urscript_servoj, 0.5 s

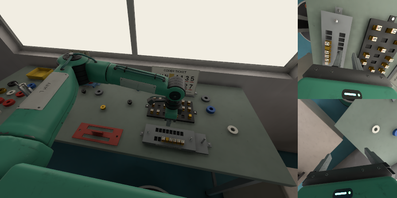R joints 99 91 -83 110 -85 106 -124, 429 -549 231, -1 -1 -100, 58 81 -1, 110. L joints 90 16 -98 107 88 -83 1, 472 -30 77, -1 0 -100, 100 -1 -1, 30. Torso joints 626. Base. Camera 134 11 568, 69 12 -72, 17 -99 0
servoj([1.7330, 1.5818, -1.4463, 1.9226, -1.4776, 1.8444, -2.1659]) # right
rq_move(0) # right
servoj([1.5764, 0.2744, -1.7068, 1.8737, 1.5380, -1.4404, 0.0185]) # left
rq_move(185) # left
set_torso([0.626])
set_base([0.000, 0.000, 0.0000])

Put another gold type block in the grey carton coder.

servoj([1.7395, 1.5795, -1.4400, 1.9201, -1.4729, 1.8563, -2.1651]) # right
servoj([1.5726, 0.1416, -1.6871, 1.4195, 1.5887, -1.4548, -0.3057]) # left
set_torso([0.621])
set_base([0.000, 0.000, -0.0003])
